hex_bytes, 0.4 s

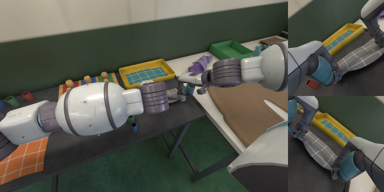R 195 482 433, -3 100 4, -50 -5 86, 0, tips 21 46 153, 29 62 155, 6 60 153. L 22 479 391, -2 99 16, 19 16 -97, 0, tips 24 -45 153, 29 -63 155, 7 -54 151. Head -32 49. Camera 530, 0 75 66, 100 0 0

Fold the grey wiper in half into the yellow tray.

7F583B73A7DB8097FFFFF8008008008008008008008008008047D17557E77FC801FFF800800800800800800800800800800800
